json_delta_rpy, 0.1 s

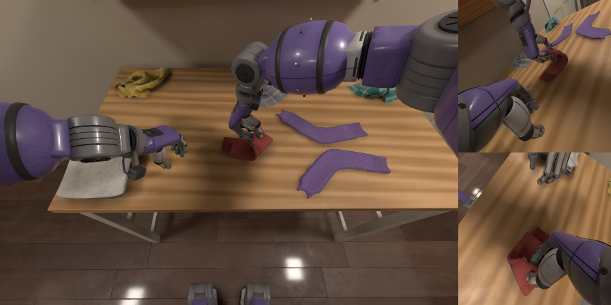R 501 -77 856, -12 -58 -80, 16 79 -60, 10, tips 15 31 124, 21 57 126, 4 56 125, -13 50 122. L 420 150 862, 1 0 -100, -82 57 -1, 32, tips 15 -23 124, 21 -70 125, 4 -70 125, -13 -70 121. Base. Head 0 57. Camera 154 0 1307, 54 0 -84, 0 -100 0

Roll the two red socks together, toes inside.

{"right": {"position": {"x": -1.0, "y": -1.0, "z": -1.7}, "rotation": {"roll": -2.6, "pitch": 0.5, "yaw": 0.4}, "grip": 0.07}}
